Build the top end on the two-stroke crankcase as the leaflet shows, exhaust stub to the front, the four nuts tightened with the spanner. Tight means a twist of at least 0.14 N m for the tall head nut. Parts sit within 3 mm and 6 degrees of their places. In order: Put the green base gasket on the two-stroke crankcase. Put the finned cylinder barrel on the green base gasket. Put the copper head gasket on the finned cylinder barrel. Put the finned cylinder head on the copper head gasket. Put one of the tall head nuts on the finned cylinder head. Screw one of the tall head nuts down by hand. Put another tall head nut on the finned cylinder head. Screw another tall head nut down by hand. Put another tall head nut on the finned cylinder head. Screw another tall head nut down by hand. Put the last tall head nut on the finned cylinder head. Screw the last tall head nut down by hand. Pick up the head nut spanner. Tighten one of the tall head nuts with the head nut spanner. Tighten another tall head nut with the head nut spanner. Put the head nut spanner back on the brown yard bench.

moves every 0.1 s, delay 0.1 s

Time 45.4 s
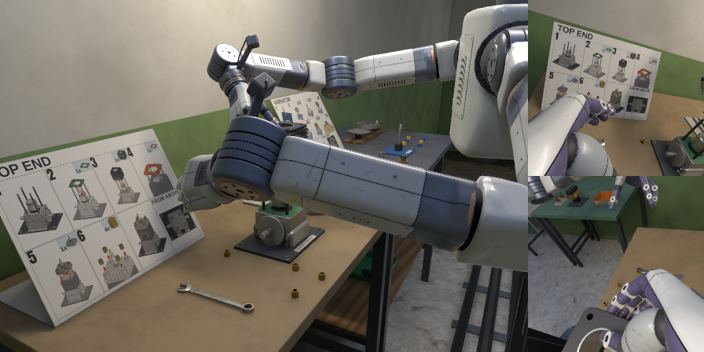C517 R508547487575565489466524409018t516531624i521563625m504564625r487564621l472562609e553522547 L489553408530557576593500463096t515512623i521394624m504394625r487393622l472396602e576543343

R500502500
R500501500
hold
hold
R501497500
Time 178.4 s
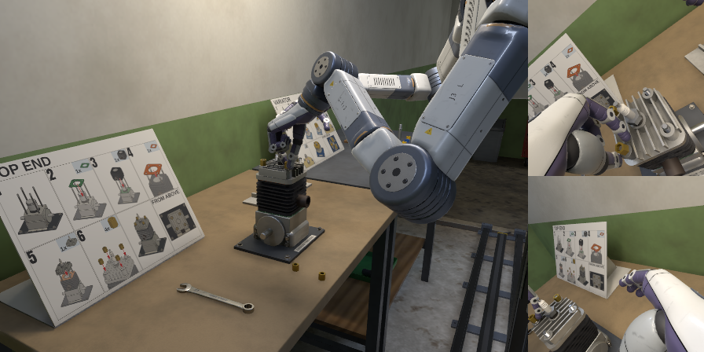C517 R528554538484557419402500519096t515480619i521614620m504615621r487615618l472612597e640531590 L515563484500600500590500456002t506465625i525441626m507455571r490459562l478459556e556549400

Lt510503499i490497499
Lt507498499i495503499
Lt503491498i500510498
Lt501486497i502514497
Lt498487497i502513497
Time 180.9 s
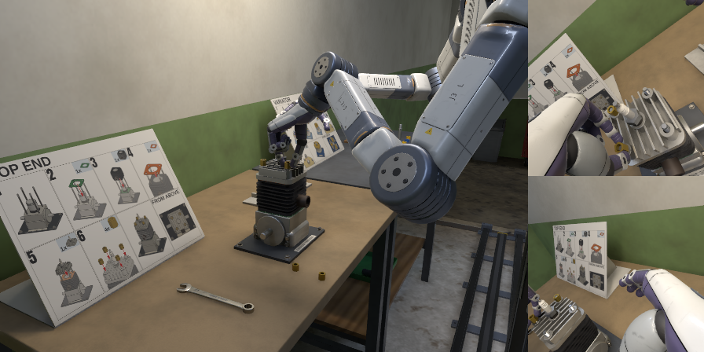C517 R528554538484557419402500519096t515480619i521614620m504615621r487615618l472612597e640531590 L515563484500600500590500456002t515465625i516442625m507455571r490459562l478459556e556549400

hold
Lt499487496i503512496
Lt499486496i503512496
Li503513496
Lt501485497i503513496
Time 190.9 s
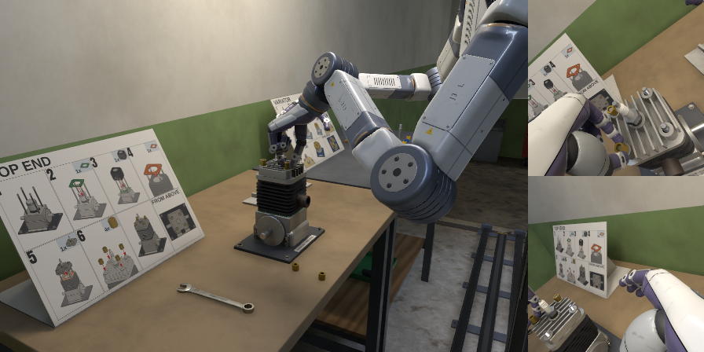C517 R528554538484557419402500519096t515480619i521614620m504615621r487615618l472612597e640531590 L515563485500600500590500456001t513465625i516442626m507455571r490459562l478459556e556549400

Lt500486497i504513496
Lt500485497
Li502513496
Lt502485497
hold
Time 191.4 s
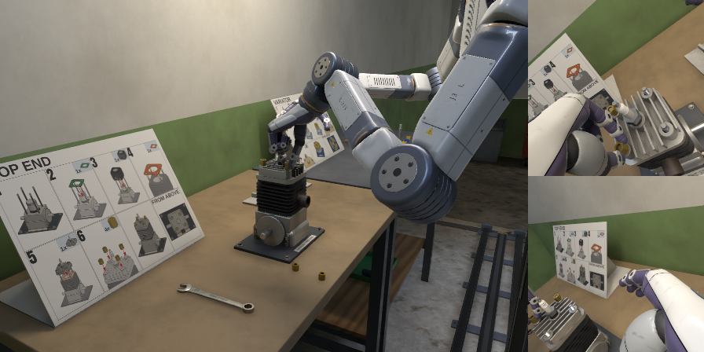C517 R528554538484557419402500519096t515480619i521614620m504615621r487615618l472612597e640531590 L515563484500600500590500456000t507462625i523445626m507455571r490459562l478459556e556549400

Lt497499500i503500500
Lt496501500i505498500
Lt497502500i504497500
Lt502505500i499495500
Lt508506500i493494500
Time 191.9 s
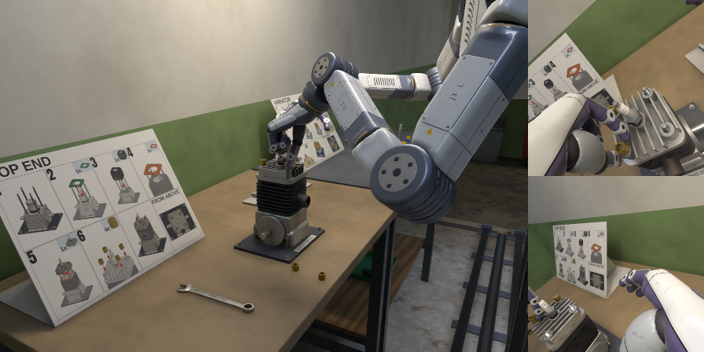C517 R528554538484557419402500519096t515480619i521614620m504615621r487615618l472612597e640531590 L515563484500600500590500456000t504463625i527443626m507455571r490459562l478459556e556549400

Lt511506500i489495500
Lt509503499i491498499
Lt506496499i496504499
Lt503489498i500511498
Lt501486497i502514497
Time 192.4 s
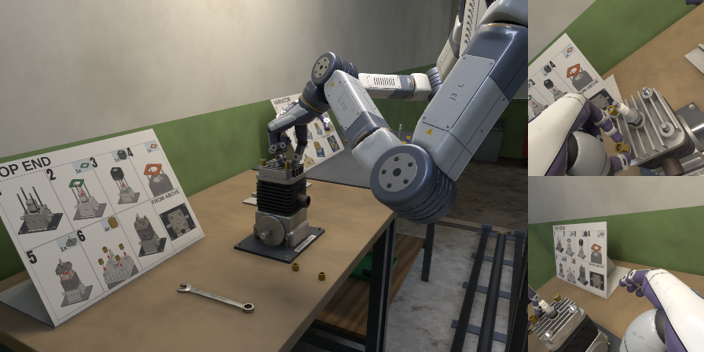C517 R528554538484557419402500519096t515480619i521614620m504615621r487615617l472612597e640531590 L515563484500600500590500456003t516466624i516441625m507455571r490459562l478459556e556549400

Lt498487497
Li502512496
Li502513496
Lt499487496i503513495
Lt500486496
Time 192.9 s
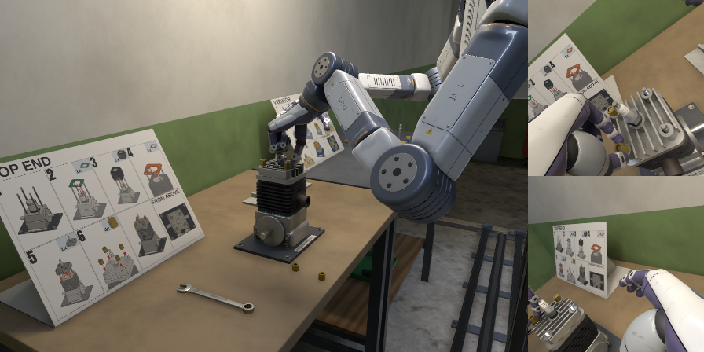C517 R528554538484557419402500519096t515480619i521614620m504615621r487615618l472612597e640531590 L515563485500600500590500456001t512465625i517442626m507455571r490459562l478459556e556549400

Lt500485497i504513496
hold
Lt502485497i502513496
hold
L499501500t497498500i502501500
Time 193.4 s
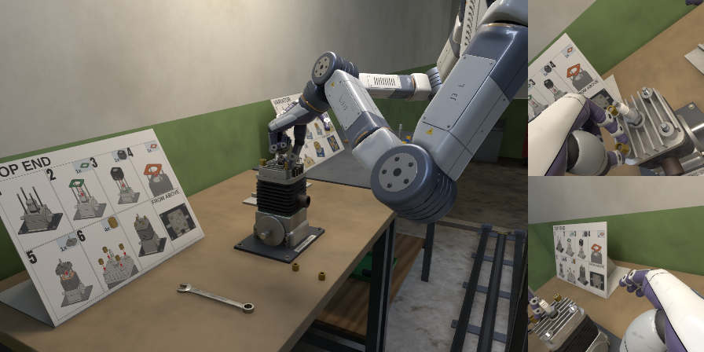C517 R528554538484557419402500519096t515480619i521614620m504615621r487615618l472612597e640531590 L515563484500600500590500456000t508462625i524446626m507455571r490459562l478459556e556549400

Lt495500500i503498500
Lt496501500i504497500
Lt500503500i501496500
Lt506506500i495494500
Lt510507500i490494500
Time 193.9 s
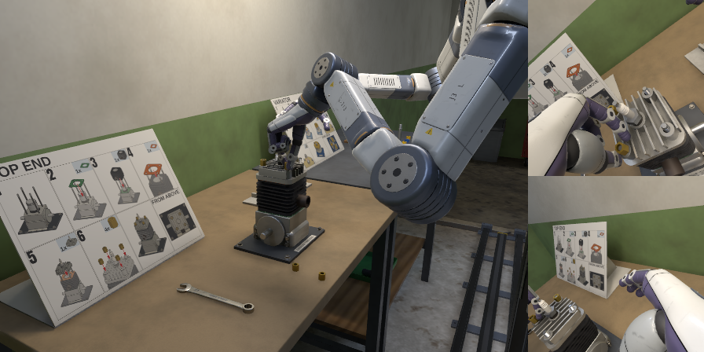C517 R528554538484557419402500519096t515480619i521614620m504615621r487615618l472612597e640531590 L515564484500600500590500456001t505464625i525441626m507455571r490459562l478459556e556549400

Lt511505500i490496500
Lt507499499i494502499
Lt504492498i499509498
Lt501486497i501514497
Lt498487497i502513497
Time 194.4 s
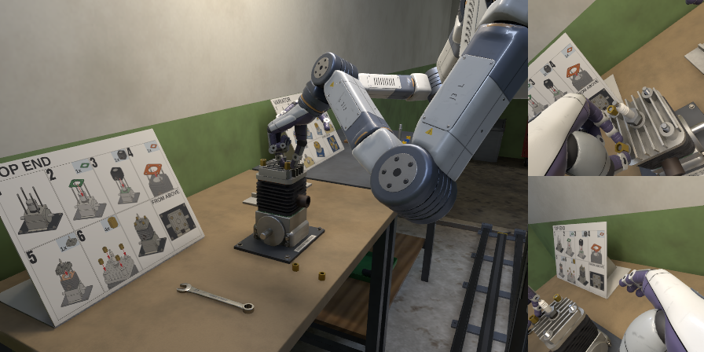C517 R528554538484557419402500519096t515480619i521614620m504615621r487615618l472612597e640531590 L515564484500600500590500456002t516466625i516441625m507455571r490459562l478459556e556549400

hold
Lt498487496i502512496
Li502512496
Lt500486496i503512495
Li504513496
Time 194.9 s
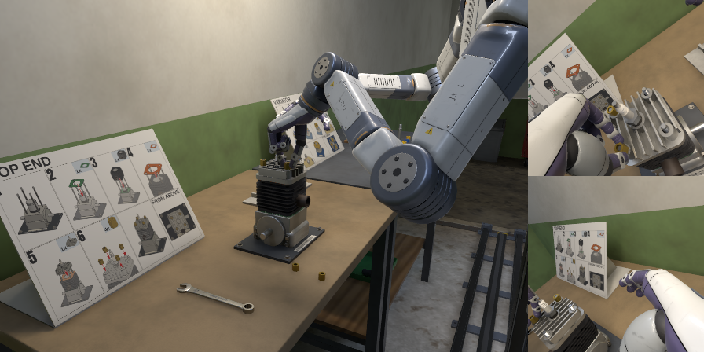C517 R528554538484557419402500519096t515480619i521614620m504615621r487615617l472612597e640531590 L515563485500600500590500456001t512465625i517443626m507455571r490459562l478459556e556549400

Lt500485497
Lt501485497
Li500513496
Lt497497500i502502500
Lt496499500i504500500
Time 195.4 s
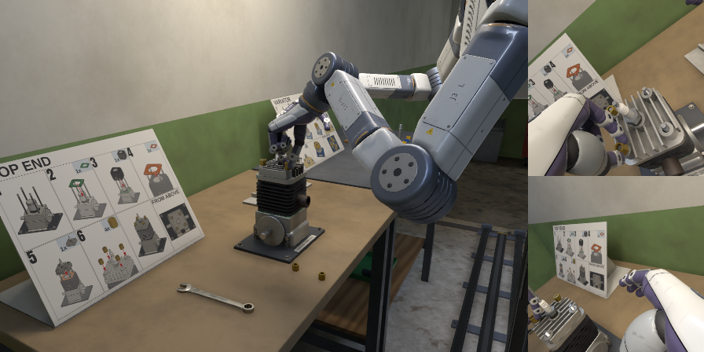C517 R528554538484557419402500519096t515480619i521614620m504615621r487615618l472612597e640531590 L515563484500600500590500456000t507462625i523445626m507455571r490459562l478459556e556549400

Lt495500500i504498500
Lt498502499i502497499
Lt503505500i497495500
Lt509507500i492494500
Lt512506500i490495500
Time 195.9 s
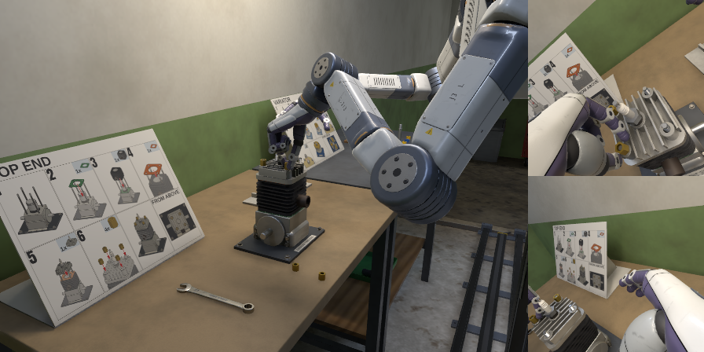C517 R528554538484557419402500519096t515480619i521614620m504615621r487615617l472612597e640531590 L515563484500600500590500456003t507466625i523440626m507455571r490459562l478459556e556549400

Lt509502499i493499499
Lt505495499i497505499
Lt502488498i500512498
Lt501486497i501514497
Lt498487497i502513497
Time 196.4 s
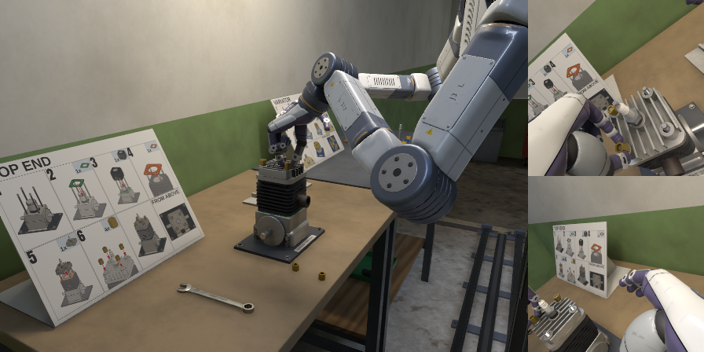C517 R528554538484557419402500519096t515480619i521614620m504615621r487615618l472612597e640531590 L515563484500600500590500456002t516465625i516442626m507455571r490459562l478459556e556549400

Li502512496
Lt498487496i503513495
Lt499486496
Li504512496
Lt500485497i503512496
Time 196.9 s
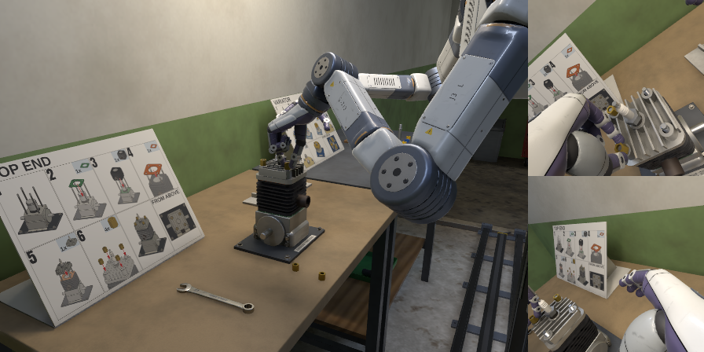C517 R528554538484557419402500519096t515480619i521614620m504615621r487615617l472612597e640531590 L515563484500600500590500456001t511465625i518443625m507455571r490459562l478459556e556549400

Lt501485497i502513496
Lt502485497
Li500513496
Lt497498500i503501500
Lt495500500i505499500
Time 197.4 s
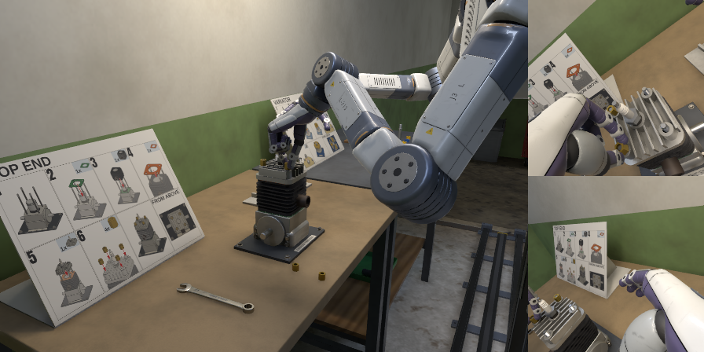C517 R528554538484557419402500519096t515480619i521614620m504615621r487615618l472612597e640531590 L515563484500600500590500456000t506462625i524446626m507455571r490459562l478459556e556549400

Lt497502500i504497500
L500501500t501504499i500495499
Lt507506500i494494500
Lt511507500i490494500
Lt510504500i491497500
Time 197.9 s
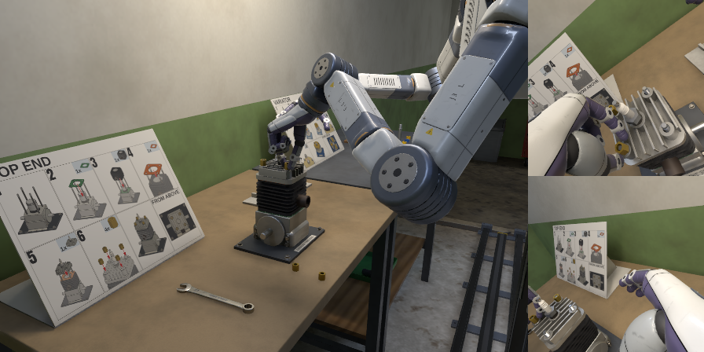C517 R528554538484557419402500519096t515480619i521614620m504615621r487615618l472612597e640531590 L515564484500600500590500456005t510467625i521439626m507455571r490459562l478459556e556549400

Lt506498499i495503499
Lt503490498i499510498
Lt501486497i501514497
Lt498487497i502513497
hold
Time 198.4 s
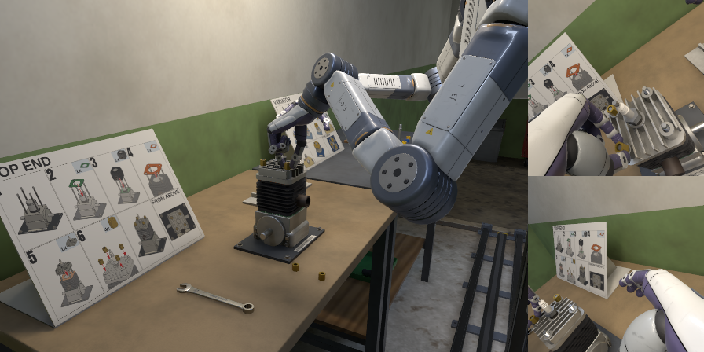C517 R528554538484557419402500519096t515480619i521614620m504615621r487615617l472612597e640531590 L515564484500600500590500456001t515465625i516442626m507455571r490459562l478459556e556549400

Lt498487496
Li503513495
Lt500486496
Lt500485497i503513496
Li502512496
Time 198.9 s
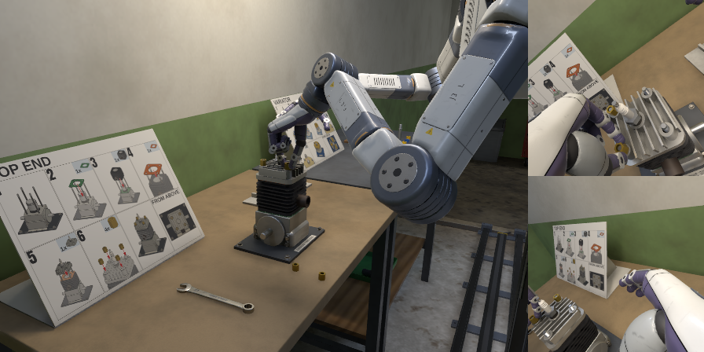C517 R528554538484557419402500519096t515480619i521614620m504615621r487615618l472612597e640531590 L515564484500600500590500456000t510464625i519443625m507455571r490459562l478459556e556549400

Lt502485497i502513496
hold
Lt497497500i503502500
Lt496500500i504499500
Lt495501500i504498500
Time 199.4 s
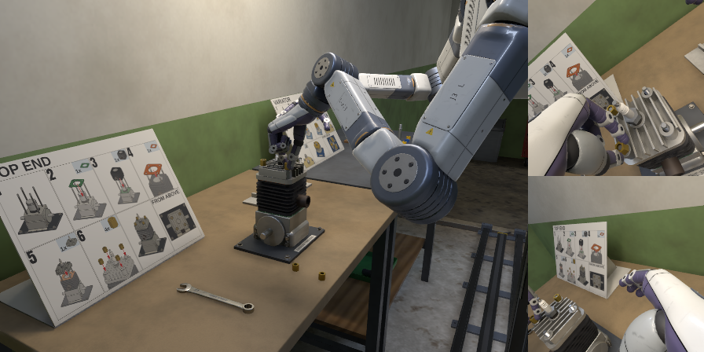C517 R528554538484557419402500519096t515480619i521614620m504615621r487615618l472612597e640531590 L515564484500600500590500456000t505462625i525445626m507455571r490459562l478459556e556549400

Lt499503499i501497499
Lt504505500i496494500
Lt510506500i491494500
Lt511505500i490495500
Lt508501499i493501499
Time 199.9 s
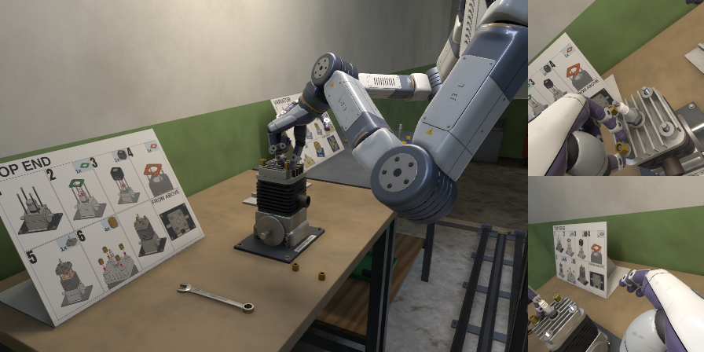C517 R528554538484557419402500519096t515480619i521614620m504615621r487615618l472612597e640531590 L515564484500600500590500456006t512468625i519438626m507455571r490459562l478459556e556549400

Lt504493498i498507498
Lt502487497i501513497
Lt501486497i502513497
Lt498487497i502513497
hold
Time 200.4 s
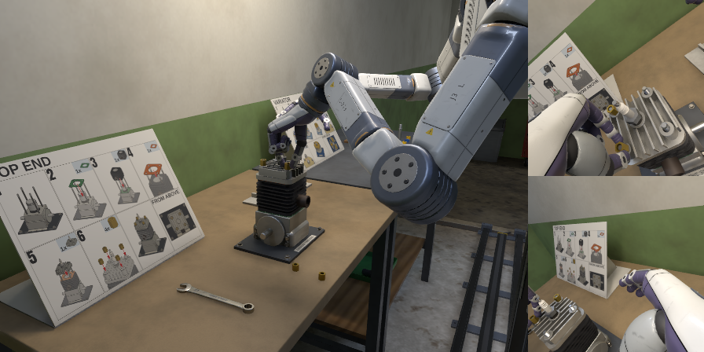C517 R528554538484557419402500519096t515480619i521614620m504615621r487615618l472612597e640531590 L515564484500600500590500456001t515465625i516442625m507455571r490459562l478459556e556549400

Lt498487496i503513496
Lt499486496
Li503513496
Lt501485497i502513496
Li502513496
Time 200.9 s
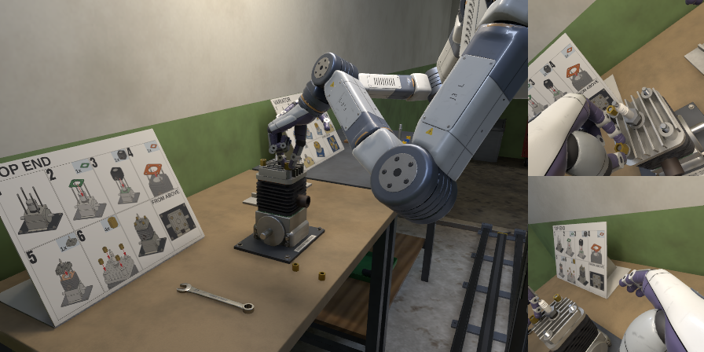C517 R528554538484557419402500519096t515480619i521614620m504615621r487615617l472612597e640531590 L515564484500600500590500456000t509464625i520443626m507455571r490459562l478459556e556549400

hold
Lt503486497
Lt496499500i503500500
Lt495501500i505498500
Lt497502500i504497500
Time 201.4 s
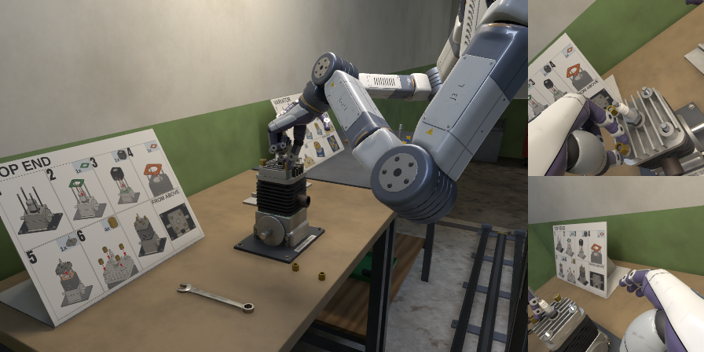C517 R528554538484557419402500519096t515480619i521614620m504615621r487615618l472612597e640531590 L515564484500600500590500457000t504462625i525445626m507455571r490459562l478459556e556549400

Lt502505500i499495500
Lt508506500i493494500
Lt511506500i489495500
Lt509502499i491498499
Lt506496499i496504499
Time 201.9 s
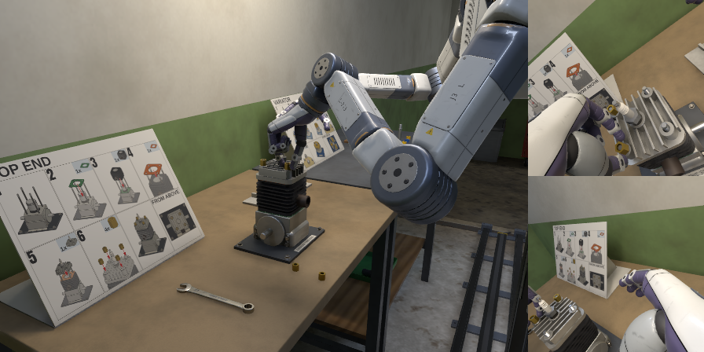C517 R528554538484557419402500519096t515480619i521614620m504615621r487615618l472612597e640531590 L515564484500600500590500456007t514469625i517438626m507455571r490459562l478459556e556549400

Lt502489498i500511498
Lt501486497i502514497
Lt498487497i502513497
Li502513496
Lt498487496
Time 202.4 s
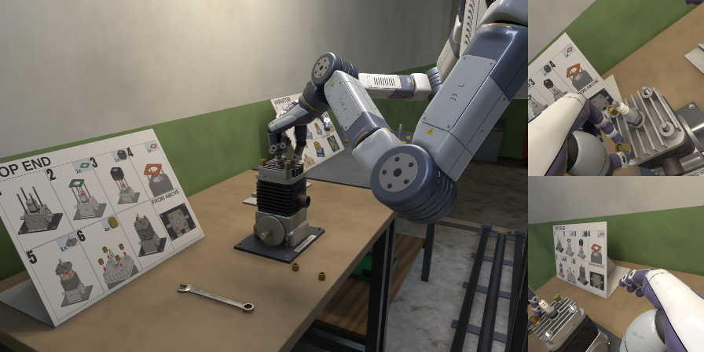C517 R528554538484557419402500519096t515480619i521614620m504615621r487615618l472612597e640531590 L515564484500600500590500456001t514465625i516442626m507455571r490459562l478459556e556549400

Li503513495
Lt500486496i504513495
Lt500485497i504513496
hold
Lt502485497i501513496
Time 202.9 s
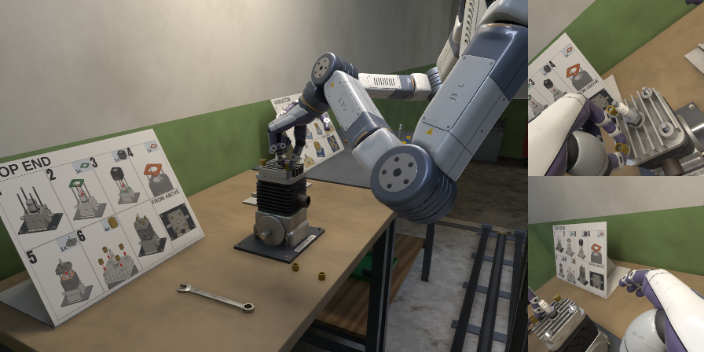C517 R528554538484557419402500519096t515480619i521614620m504615621r487615618l472612597e640531590 L515564484500600500590500456000t509463625i521444626m507455571r490459562l478459556e556549400

hold
Lt497498499i503502499
Lt495500500i505499500
Lt496501500i505498500
Lt500503500i501496500
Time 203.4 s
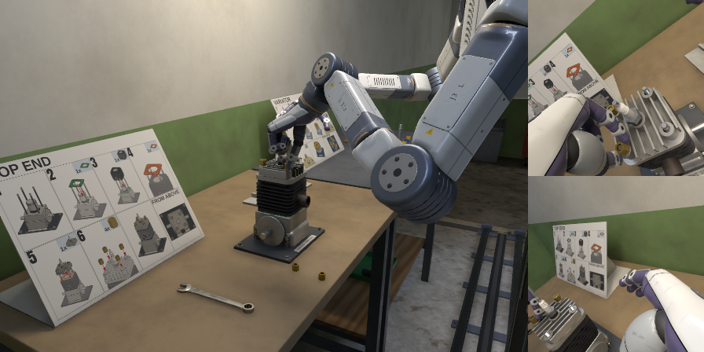C517 R528554538484557419402500519096t515480619i521614620m504615621r487615618l472612597e640531590 L515564484500600500590500457000t503462625i527444626m507455571r490459562l478459556e556549400

Lt506506500i495494500
Lt510507500i490494500
Lt511505500i490496500
Lt507499499i494502499
Lt503491498i498509498
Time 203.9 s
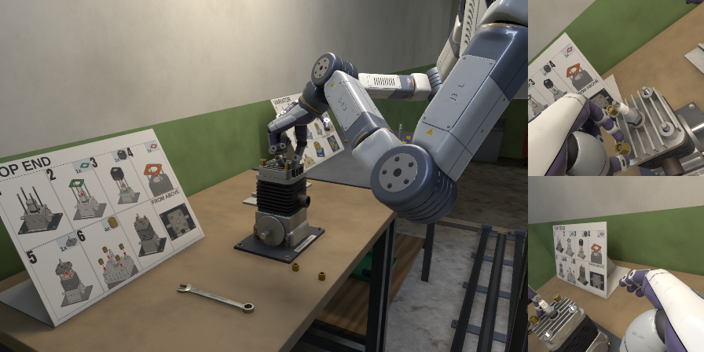C517 R528554538484557419402500519096t515480619i521614620m504615621r487615618l472612597e640531590 L515564484500600500590500456007t515469625i516438626m507455571r490459562l478459556e556549400

Lt501486497i501514497
Lt498487497i502513497
hold
Lt498487497i502513496
Li503513496
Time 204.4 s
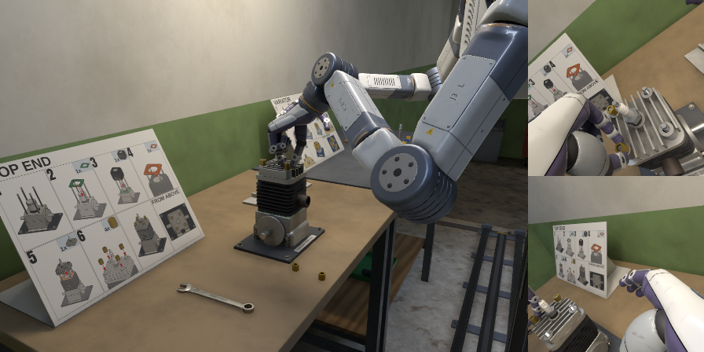C517 R528554538484557419402500519096t515480619i521614620m504615621r487615617l472612597e640531590 L515564484500600500590500456001t513465625i516442626m507455571r490459562l478459556e556549400

Lt500486496
Li504513495
Lt501485497
Li502513496
Lt503485497
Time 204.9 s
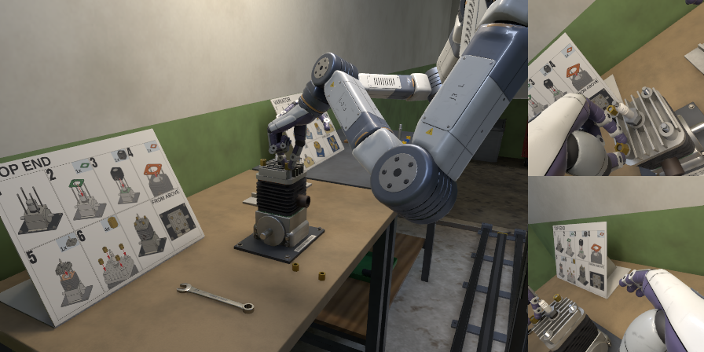C517 R528554538484557419402500519096t515480619i521614620m504615621r487615617l472612597e640531590 L515564484500600500590500456000t508463625i522445625m507455571r490459562l478459556e556549400

Lt498497500i502502500
Lt496500500i503499500
Lt495501500i504498500
L500501500t498502499i502497499
Lt503505500i497495500
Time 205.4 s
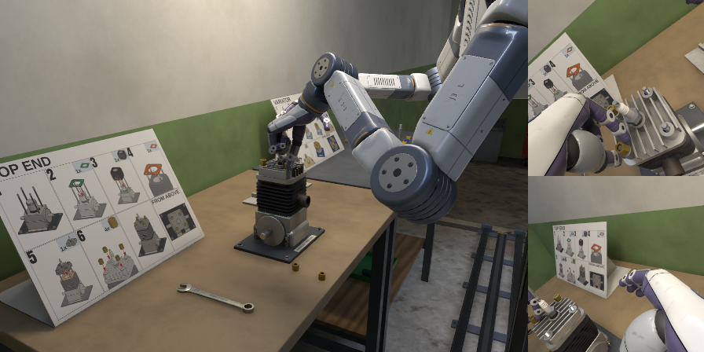C517 R528554538484557419402500519096t515480619i521614620m504615621r487615618l472612597e640531590 L515564484500600500590500456000t502462625i527444626m507455571r490459562l478459556e556549400

Lt510507500i492494500
Lt512506500i490495500
Lt509502499i492499499
Lt505495499i497506499
Lt502488498i501512498
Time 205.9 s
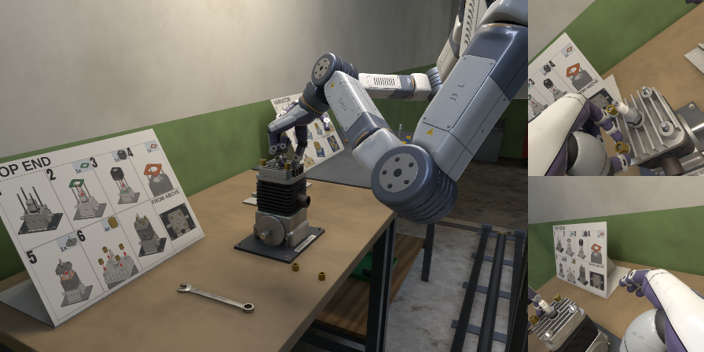C517 R528554538484557419402500519096t515480619i521614620m504615621r487615617l472612597e640531590 L515564484500600500590500456005t515467624i516439625m507455571r490459562l478459556e556549400

Lt501486497i502514497
Lt498487497
Li502513496
Lt498487496
Lt499487496i503513495
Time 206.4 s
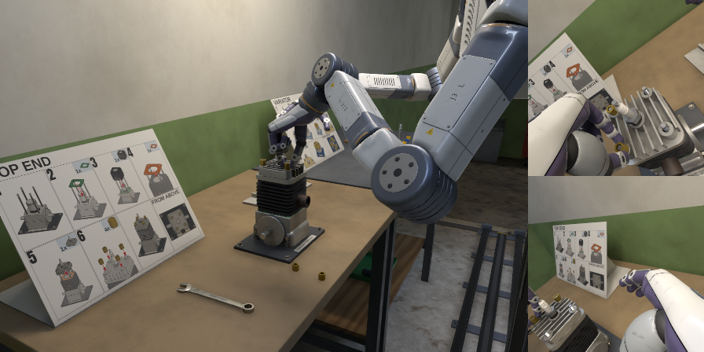C517 R528554538484557419402500519096t515480619i521614620m504615621r487615618l472612597e640531590 L515564484500600500590500456001t513465625i517442626m507455571r490459562l478459556e556549400

Lt500486496
Lt500485497i503513496
hold
Lt502485497i502513496
hold
